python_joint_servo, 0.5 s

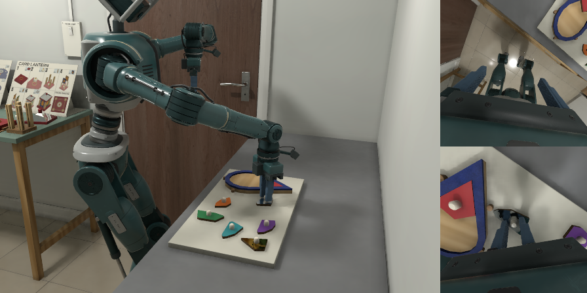R joints 78 46 -101 79 -95 69 13, 514 -299 39, 0 0 -100, 37 -93 0, 24. L joints 103 27 -80 127 -71 96 -78, 283 58 301, 0 0 -100, 0 -100 0, 110. Torso joints 432. Base. Camera 319 -1470 607, 4 94 -33, 100 -4 2
right.servo_j([1.365, 0.810, -1.771, 1.381, -1.652, 1.204, 0.227])
right.gripper.move(0.024)
left.servo_j([1.790, 0.473, -1.390, 2.224, -1.244, 1.670, -1.356])
left.gripper.move(0.110)
torso.move(0.432)
base.move(0.000, 0.000, 0.000)

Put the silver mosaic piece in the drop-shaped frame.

right.servo_j([1.361, 0.812, -1.767, 1.377, -1.645, 1.198, 0.219])
right.gripper.move(0.000)
